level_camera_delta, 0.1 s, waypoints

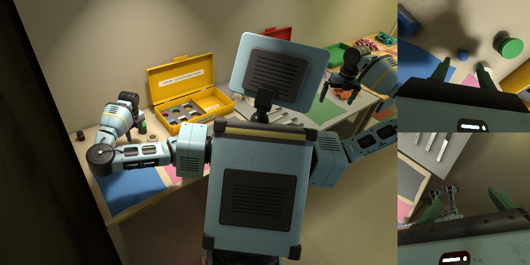R 619 631 941, 0 100 0, 99 0 -10, 110. L -277 865 935, 0 100 0, 60 0 80, 61. Base. Camera 1742, 2 67 75, 100 -4 0

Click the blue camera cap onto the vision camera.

R500499500500500500500 L503506497500498500495 B500500500
